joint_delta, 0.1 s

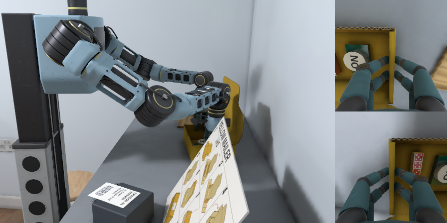R joints 49 4 -57 64 42 -94 -46, 516 -26 57, -2 0 -100, -3 100 0, 4, tips 19 -9 130, 19 11 130, -19 11 131, -19 -9 131. L joints 47 35 -57 82 56 -91 -52, 512 214 58, -2 0 -100, -2 100 0, 4, tips 19 11 130, 19 -9 130, -19 -9 131, -19 11 130. Torso joints 744. Base. Camera 276 -1009 501, 7 96 -28, 100 -7 0

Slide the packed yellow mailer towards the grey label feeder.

R495509501521500494508496t500515492i500479488m500476487r500523487 L496505500515499497510496t500484493i500522488m500523487r500478489 B472494488
